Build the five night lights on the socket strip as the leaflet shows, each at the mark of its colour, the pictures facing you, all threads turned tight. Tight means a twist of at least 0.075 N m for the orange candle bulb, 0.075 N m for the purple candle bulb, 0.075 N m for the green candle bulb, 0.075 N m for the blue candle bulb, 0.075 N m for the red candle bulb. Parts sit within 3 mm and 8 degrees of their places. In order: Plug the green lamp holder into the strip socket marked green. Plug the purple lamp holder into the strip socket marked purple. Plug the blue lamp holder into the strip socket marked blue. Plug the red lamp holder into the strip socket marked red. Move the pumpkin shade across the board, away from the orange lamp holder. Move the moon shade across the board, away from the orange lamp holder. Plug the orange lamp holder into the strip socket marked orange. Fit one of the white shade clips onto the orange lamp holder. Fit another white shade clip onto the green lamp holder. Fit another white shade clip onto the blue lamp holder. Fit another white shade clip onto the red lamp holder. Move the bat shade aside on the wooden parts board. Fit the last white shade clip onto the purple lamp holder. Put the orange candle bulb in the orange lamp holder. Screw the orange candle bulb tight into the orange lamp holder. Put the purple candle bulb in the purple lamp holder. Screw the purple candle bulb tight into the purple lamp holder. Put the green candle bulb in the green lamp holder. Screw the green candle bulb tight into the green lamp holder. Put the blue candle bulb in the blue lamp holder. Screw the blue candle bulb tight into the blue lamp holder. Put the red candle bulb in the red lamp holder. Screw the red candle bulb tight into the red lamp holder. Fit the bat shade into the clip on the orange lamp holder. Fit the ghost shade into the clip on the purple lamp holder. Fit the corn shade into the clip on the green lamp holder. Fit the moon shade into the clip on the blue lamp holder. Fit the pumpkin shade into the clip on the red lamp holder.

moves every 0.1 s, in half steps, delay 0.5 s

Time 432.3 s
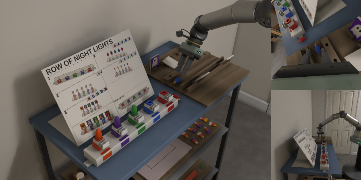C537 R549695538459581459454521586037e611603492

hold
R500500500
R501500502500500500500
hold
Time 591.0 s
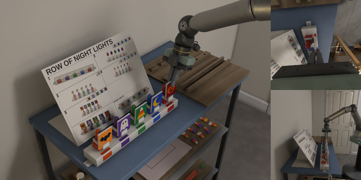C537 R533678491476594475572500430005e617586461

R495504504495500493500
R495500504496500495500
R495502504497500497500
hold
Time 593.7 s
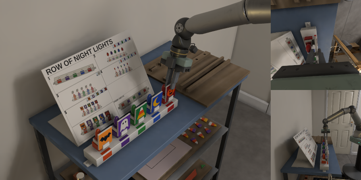C537 R533680492479594472572495430014e614589463

R504490499504500505500
R503480501
R505470502503500501500
R509466512
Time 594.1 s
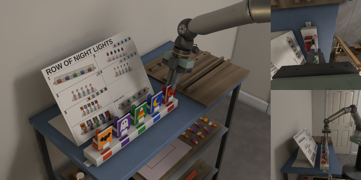C537 R533680491476594475572500430014e616587462

R514464525
R517470543499500498504
R522482558
R529498575497500499509
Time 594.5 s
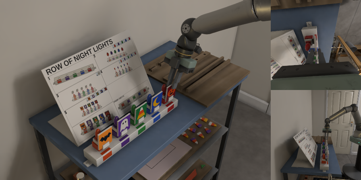C537 R534678491473594478572505430014e619584460

R533510586
R535520596499500498506
R537526601
R539530605499500498504
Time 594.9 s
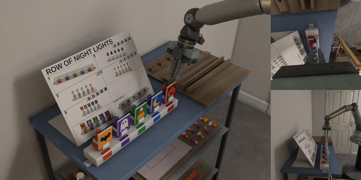C537 R537670497473594479572505430014e622581462

R539532605e485534560
R536534604497500499505
R538536603
R538540603499502498505
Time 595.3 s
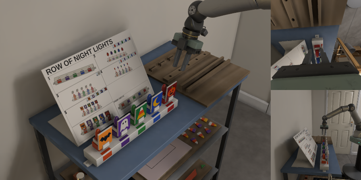C537 R544672515474594478572504430028e621583472

R537544600
R533548590499500498503
R528546577
R519540555
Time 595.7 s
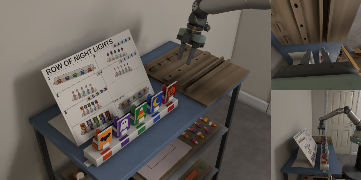C537 R552679538475594476572502430037e618591486

R513530534
R507518517500500500500
R502508506
hold
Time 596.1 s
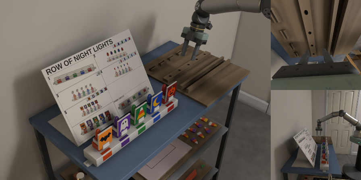C537 R560689560476594476571500430045e618602502

hold
R500500500
hold
hold
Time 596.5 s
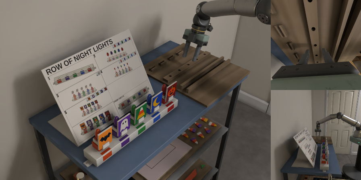C537 R563695569476594475572500430045e618609509

R500506500
R500514500
R500524500
R500530500
R500530500
R500526500
R500518500
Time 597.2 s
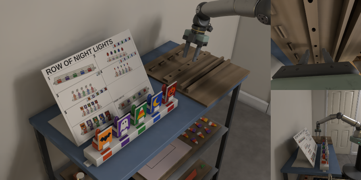C537 R563696569476594475572500430045e618609509

R500510500
hold
hold
R500500500500502500478
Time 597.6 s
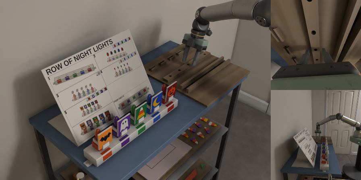C537 R563701569476594475572500430045e617612510

hold
hold
hold
hold
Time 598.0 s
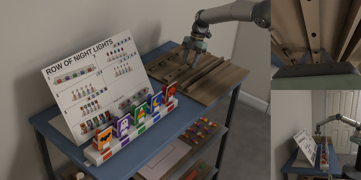C537 R563705569476594475572500430045e617613511

R500500500500500500492
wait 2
R498500501
R494500502
R488500502
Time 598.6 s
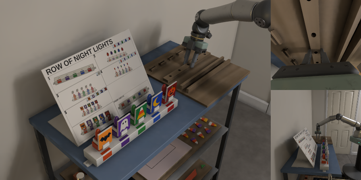C537 R563705569476594476571500430030e617613511

R482500503
R477500502
R475500503500500500500
R475500503
R475500501
R477500501501498502500
R477500502
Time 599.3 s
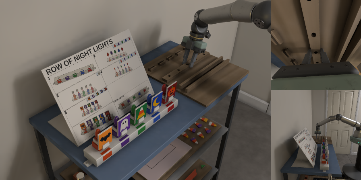C537 R562705569477594476571500430030e616614511

R477500502
R480500504
R484500502
R488500502
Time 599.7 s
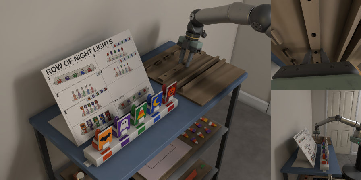C537 R558705570477594476572500430030e615618512

hold
R496500500
hold
hold
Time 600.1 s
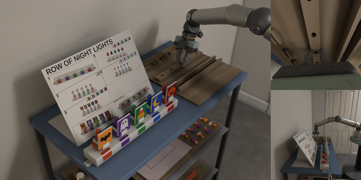C537 R554705571477594476572500431030e614621513

R497500499500500500516
hold
hold
R500500500
R500496500
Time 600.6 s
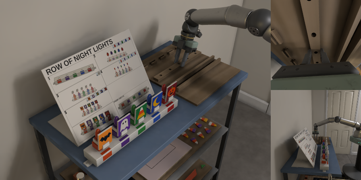C537 R552705571477594476572500431030e614623514

R500488500
R502476499
R505464496500500500503
R513450489500500500511e501462480
